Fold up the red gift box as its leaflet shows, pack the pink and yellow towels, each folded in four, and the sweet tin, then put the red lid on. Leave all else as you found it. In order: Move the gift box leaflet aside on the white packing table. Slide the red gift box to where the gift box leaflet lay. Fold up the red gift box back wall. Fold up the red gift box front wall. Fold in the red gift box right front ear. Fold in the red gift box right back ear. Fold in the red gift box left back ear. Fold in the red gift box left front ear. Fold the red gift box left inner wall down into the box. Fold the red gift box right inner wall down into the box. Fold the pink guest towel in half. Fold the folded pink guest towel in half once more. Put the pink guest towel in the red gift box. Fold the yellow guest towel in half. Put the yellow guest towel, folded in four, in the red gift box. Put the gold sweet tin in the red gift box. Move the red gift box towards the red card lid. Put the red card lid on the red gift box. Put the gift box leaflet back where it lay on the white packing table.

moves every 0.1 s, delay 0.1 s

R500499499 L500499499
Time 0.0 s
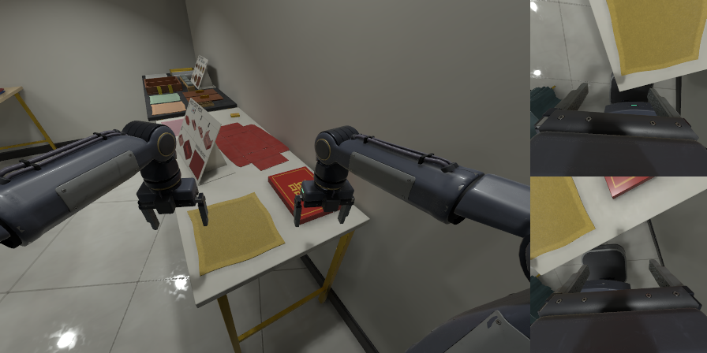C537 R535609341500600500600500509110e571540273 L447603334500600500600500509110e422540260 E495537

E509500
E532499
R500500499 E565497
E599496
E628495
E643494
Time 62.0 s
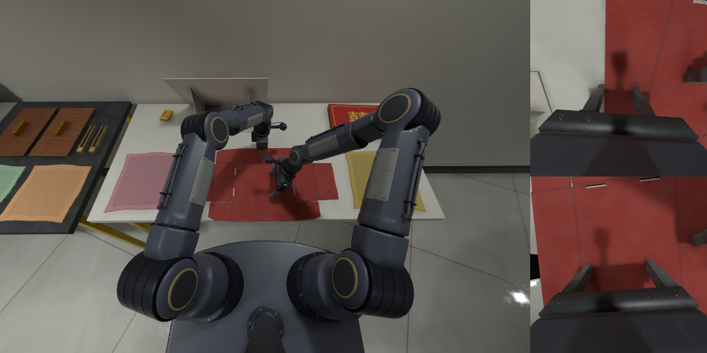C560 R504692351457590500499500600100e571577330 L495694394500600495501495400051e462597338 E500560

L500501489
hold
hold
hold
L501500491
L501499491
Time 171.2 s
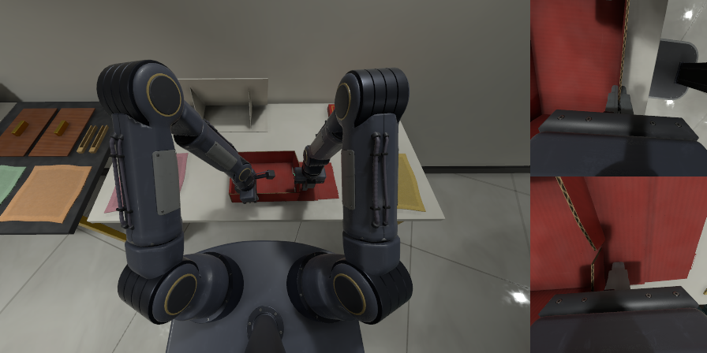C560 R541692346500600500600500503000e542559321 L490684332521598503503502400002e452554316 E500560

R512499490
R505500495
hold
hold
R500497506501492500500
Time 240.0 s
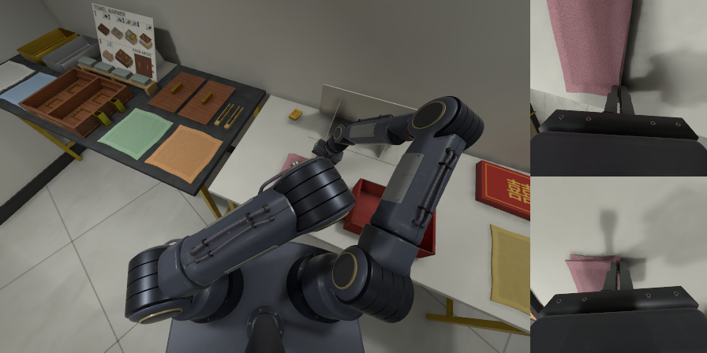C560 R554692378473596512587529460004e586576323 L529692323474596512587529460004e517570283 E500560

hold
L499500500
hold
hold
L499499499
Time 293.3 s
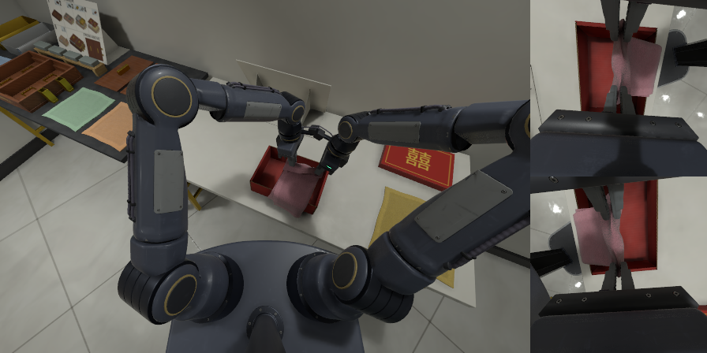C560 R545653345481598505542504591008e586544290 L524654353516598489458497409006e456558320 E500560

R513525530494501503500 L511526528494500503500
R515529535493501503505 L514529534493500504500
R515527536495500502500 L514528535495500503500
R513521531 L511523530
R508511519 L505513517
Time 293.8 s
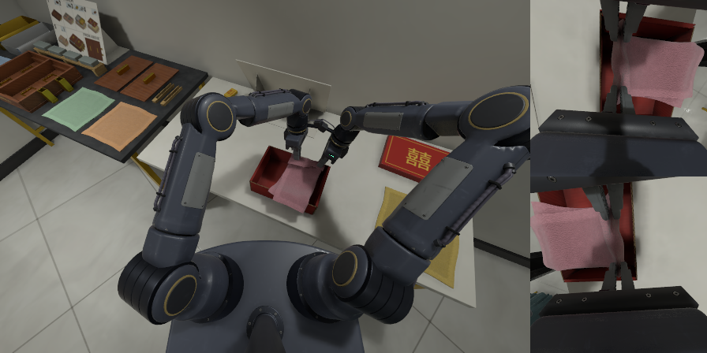C560 R551667361476597495541514590008e591559306 L531667369512597480458486410006e468579330 E500560

R502503507500501499500 L500505506
hold
hold
L498500499
hold
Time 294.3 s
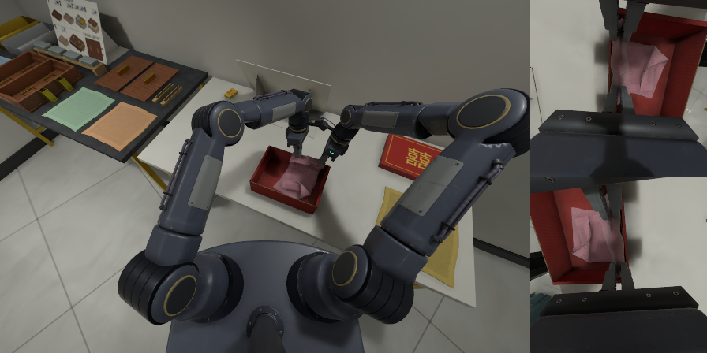C560 R553669364477597495541514590007e591563310 L532669372512597480458487410006e472585332 E500560

hold
hold
hold
hold
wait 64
R498480498504500498500 L498482499503500499500
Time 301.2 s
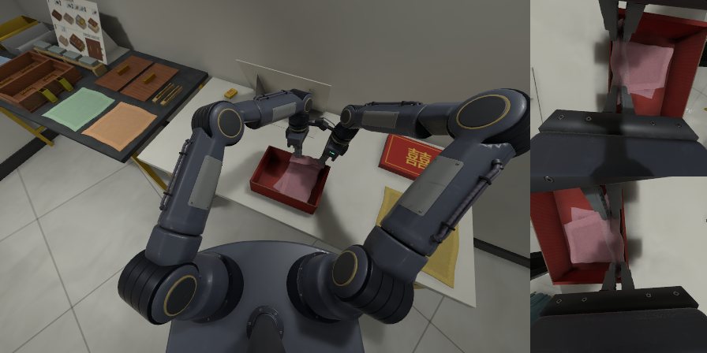C560 R553669364477597495541514590007e591563310 L532669372512597480458487410006e472585332 E500560

R498461497507500496500 L497463498506500497500
R498447497509500495500 L497449498509500496500
R498444498509500496500 L498447499509500496500
R499444501509501496500 L500446502509500496500
R500449503509501495500 L500451503509500496500
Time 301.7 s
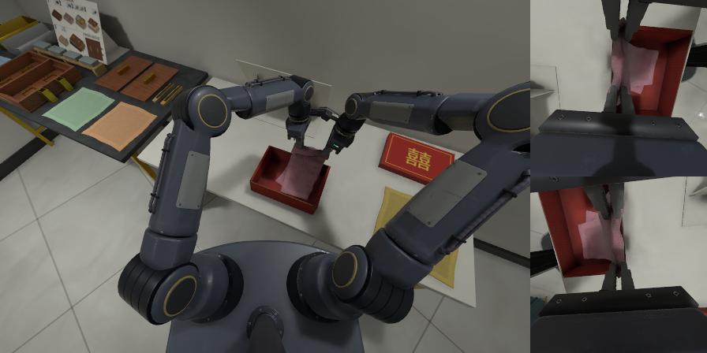C560 R553648364482598508542500591007e588548295 L532649372518598492458500409006e465568326 E500560

R501457505509500495500 L500458505510500496500
R501467505509500495500 L500469505509500496500
R500484504508500496500 L500485503507500497500
R499497501506500497500 L499499500506500498500
R496506493505500498500 L496508494506500498500
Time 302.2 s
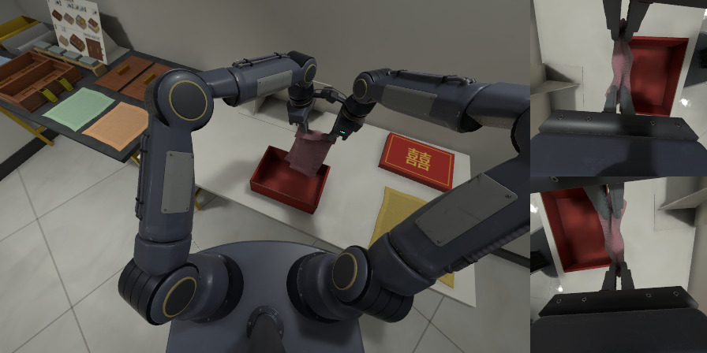C560 R554633366489597520541486590007e585542287 L533634374524597504458514410006e462560321 E500560

R493509486505500498500 L493510487505500498500
R491509480505500497505 L490510480505500498500
R489510477505500497500 L488511477505500498500
R488513475504501498500 L487515475504500498500
R487517473503501499500 L486519473503500499500
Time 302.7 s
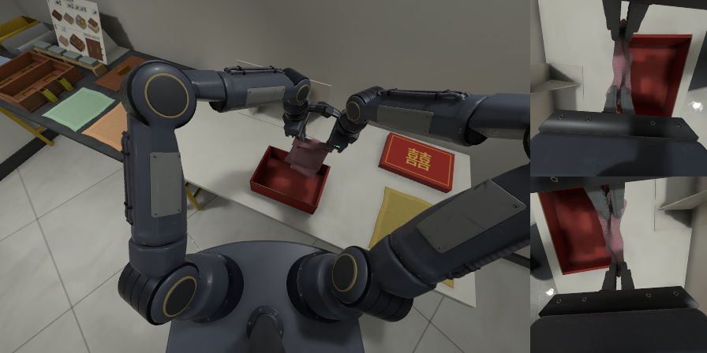C560 R551638359492596528540477589007e583539282 L530639368527595513459523412006e456554316 E500560

R486522472502500499500 L486524472
R486526470 L486526471
R485529469499500501500 L485530470498500500500
R485531468497500502500 L485532469497500501500
R485532469495500502500 L486534469495500503500
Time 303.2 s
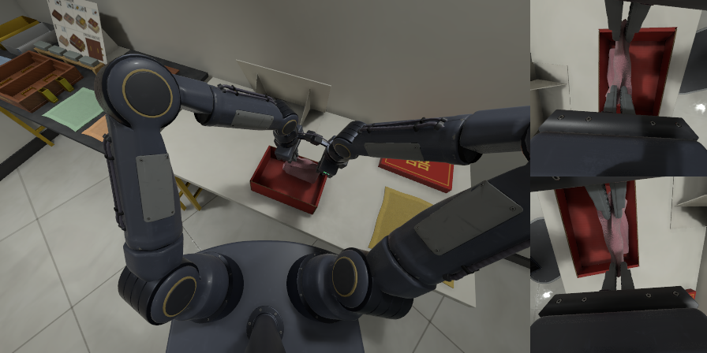C560 R545650345493595530540475588007e580538283 L524651354528595514459525412006e453550313 E500560

R486532469493500503500 L486533470494500504500
R487528473492500503500e498510524 L488529473492500504500
R489523476492500504500 L489524477492500504500
R491518480493501503500 L491518481493500503500
R493512486495501503500 L493512486495500503505
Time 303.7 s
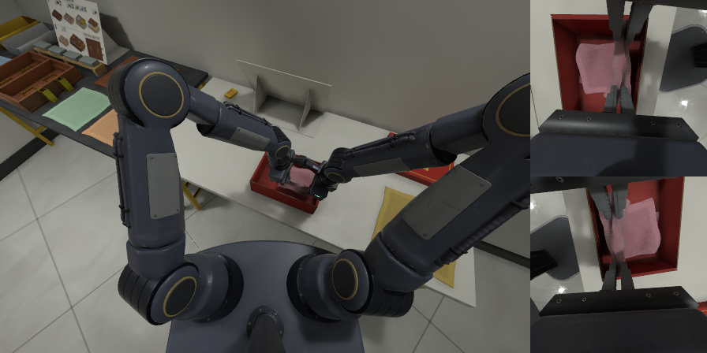C560 R539665331488597519541487590007e578542293 L518666340523597503458513410006e455553316 E500560

R495506491 L495506491
L497502495498500501500
R499499498499500500500
R499499499
hold
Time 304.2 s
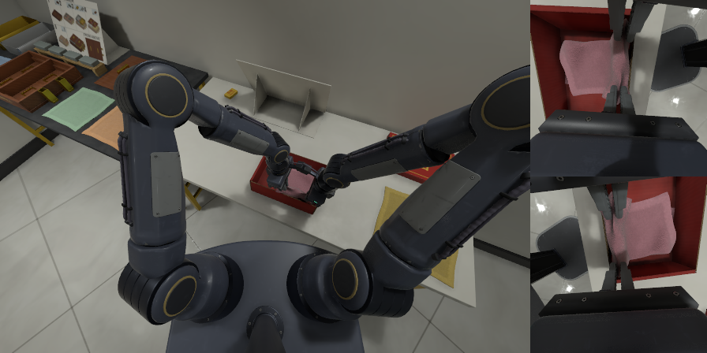C560 R537668327486598515542493590007e578543296 L517669337520598498458507409006e456554317 E500560

hold
hold
hold
R496498493 L496498494
R493497488 L493497488
R493495486 L492495486
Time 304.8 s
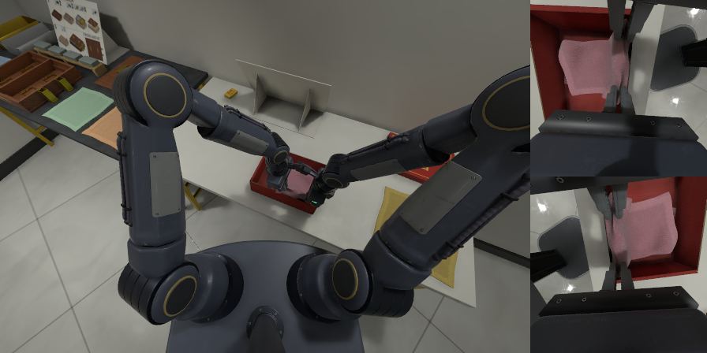C560 R536668326486598514542493590007e577543296 L516669335520598498458507409006e455554316 E500560

R495496489 L494495489
R499498499498500501500 L499498500498500501500
R504502511496500502500 L503502510496500502500
R509504522494500503500 L508504520494500503500
R511505527492500504500 L510504525492500504500
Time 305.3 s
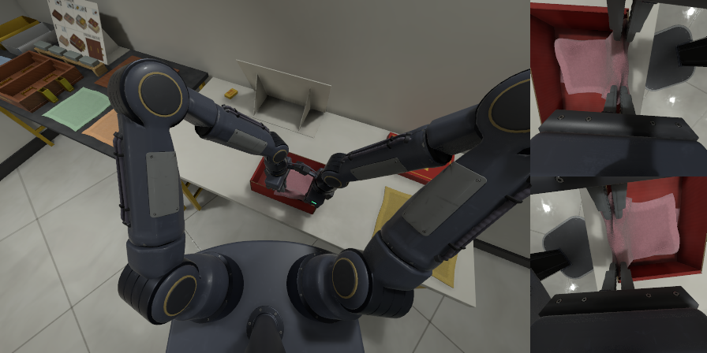C560 R536667326484598511542497591007e579543295 L515668335519598495458503409006e454553317 E500560

R512506530491500504500 L510506528491500504500
R512508530491500504500 L510509529491500504500
R512513529491500504500 L510513528492500504500
R512517528492500504500 L510516526492500504500
R510522526492500503500 L509520524492500504500
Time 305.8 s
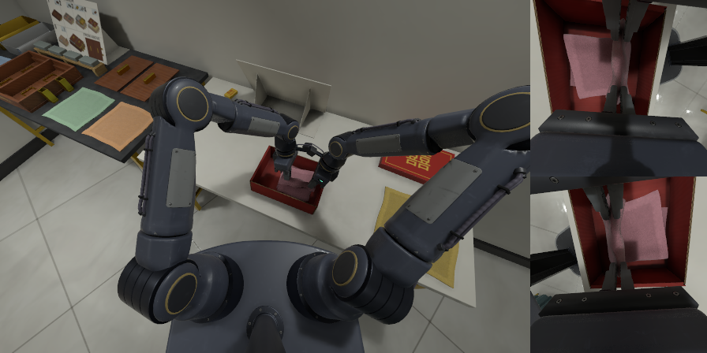C560 R542672341477597495542514590007e591556304 L521673350512597480458486410006e459568327 E500560

R508523522493500503505 L507522521493500504500
R507522516494500502500 L505521515495500503500
R505519511496500502500 L503518510496500502500
R503512506 L501511505
L499504502
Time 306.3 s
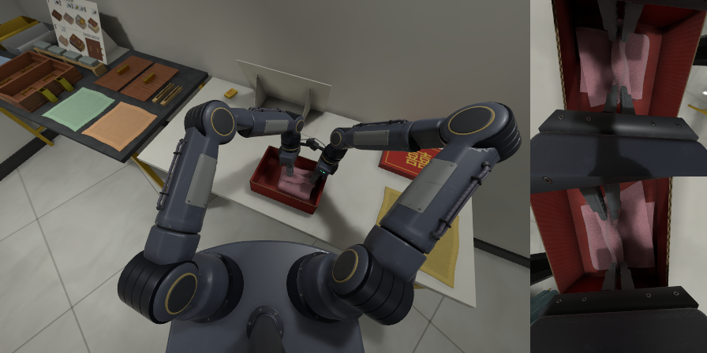C560 R545683351472595485540526588007e596572314 L524684358507595469459474412006e468586333 E500560

hold
hold
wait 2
R500499499500500499537 L499498499500500501538
hold
L498499499
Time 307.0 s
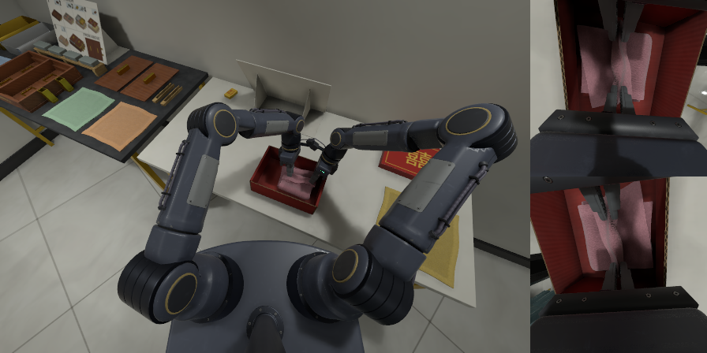C560 R546684351472595485540526588007e596574315 L525684359507595469460474412006e469588334 E500560

L498499499
hold
hold
hold
hold
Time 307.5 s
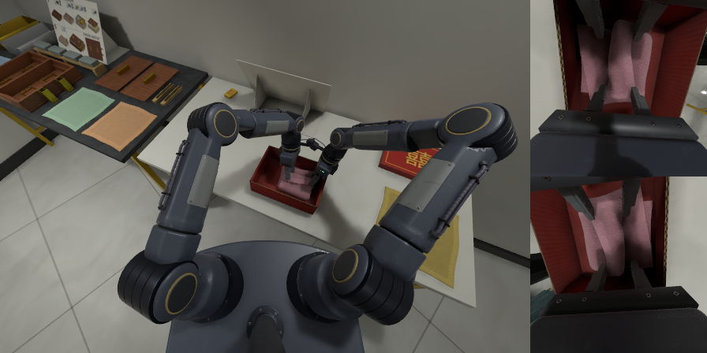C560 R546684351472595485541525588044e596573315 L524684359506595469460474412044e469588334 E500560

R499497499 L499497499
R499493499 L499493499
R499488501501500500500 L500488501502500499500
R501484505504500498500 L502484505504500498500
R502478506507500496500 L503477506507500496500
R502470506511500495500 L502469505511500495500
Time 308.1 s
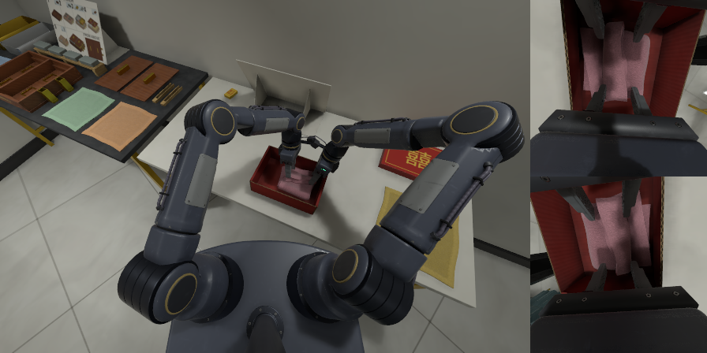C560 R546680352473595487541523588044e595570313 L525680360508595471460477412044e468585333 E500560

R500473503510500496500 L500472503510500495500
R500485500 L499485500
L499496500501500499500
R500500500500500500500 L500500500
R499499499
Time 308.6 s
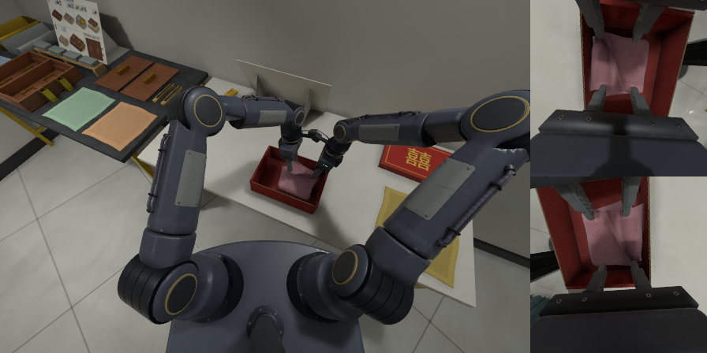C560 R547671354478598499542511590044e593561307 L526671362513598482458489410044e464575330 E500560

Re503503501
hold
hold
R498484496500500500496 L493484504500500500496
R495471492500501499500 L486471510501501500500
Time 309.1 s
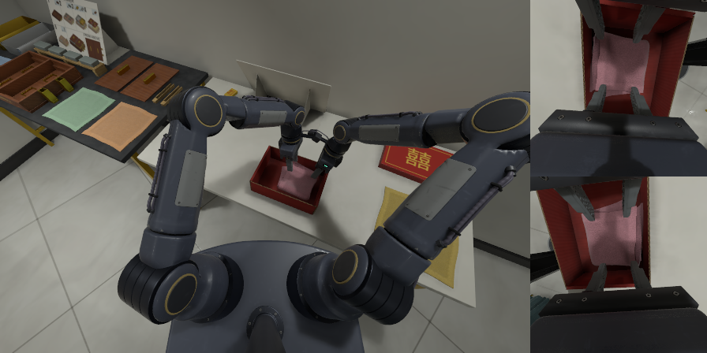C560 R547671354478598499542511590044e594562307 L526671362513598482458489410044e464575330 E500560

R487474487500507498500 L475474517503507500500
R478489484499513496500 L467490521504513501500
R474499483498516495500 L462499524504517502500
R474500483498517495500 L461500525505518502500
R474499482498517495500 L461500524506518501500
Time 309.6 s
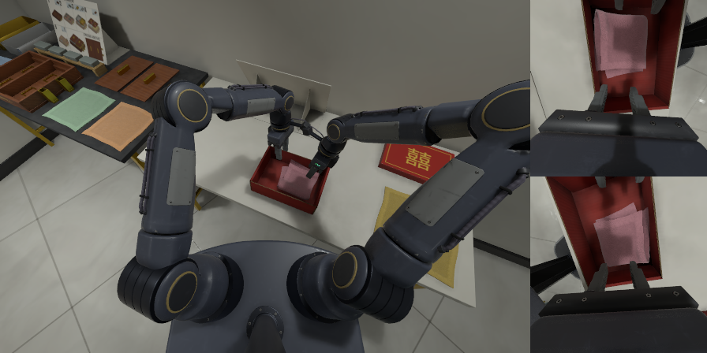C560 R539663347484599500557509581040e585551303 L511663372509599486443493418040e455572330 E500560

R472499483498517495500 L461499523506517501500
R464500487499517495500 L462499524505517502500
R456501491499517495500 L463499524505517502500
R450501493498517495500 L462500524505517502500
R450500494498516495500 L463499524505517501500
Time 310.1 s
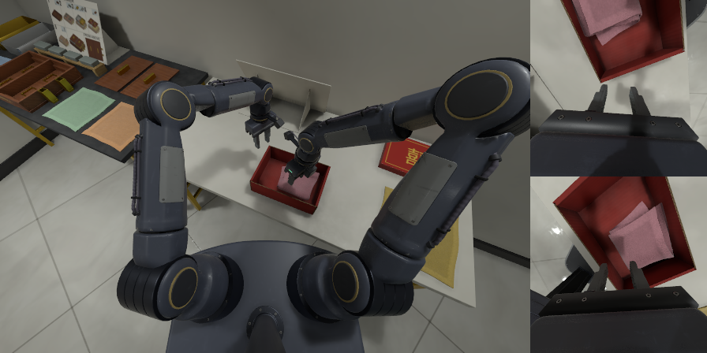C560 R523663341492600502578505563040e570548307 L494663383503600492422498437040e447574331 E500560

R450500493498516495500 L464499524505517501500
R453500493499516495500e458506511 L466500522505516501500
R471500495500511497500e475505507 L478500513504510501500
R488499498e491503503 L491499505
R500499499e500501501
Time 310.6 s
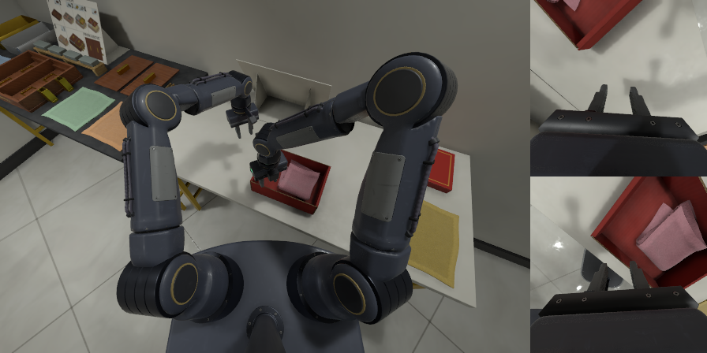C560 R501663338501600500592499540040e550549312 L477663394501600500409501460040e440576331 E500560

Re501501501
hold
hold
B500499498
B500496491
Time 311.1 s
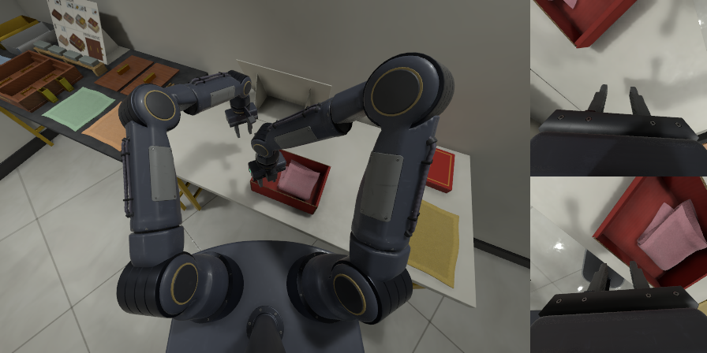C560 R500663338500600500592499540040e549549312 L477663394501600500408501460040e440576331 E500560

B500492480
B500487468
B500484459
B500480450
B499476441
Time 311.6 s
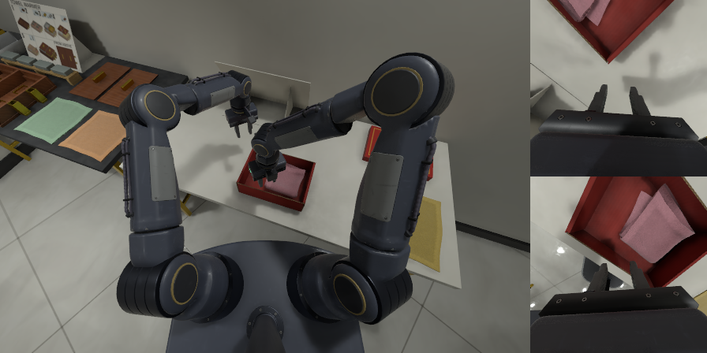C560 R501663338501600500592499540040e547549313 L477663394501600500408501460040e437576330 E500560

B499473434
B498471427
B498468421
B498466418
B499465415
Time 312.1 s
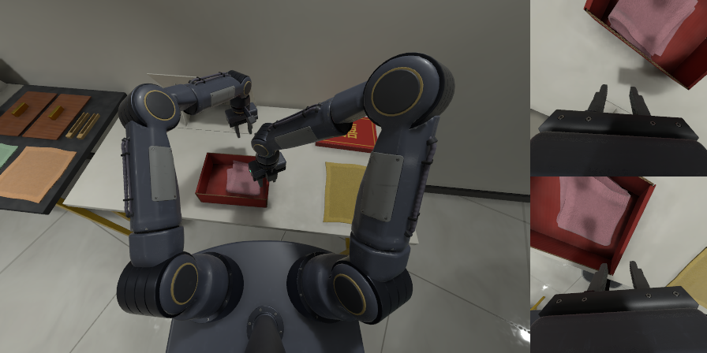C560 R501663338501600500592499540040e546549313 L477663394501600500408501460040e435576329 E500560

B498466415
B498466415
B498467417
B499469422
B498470426
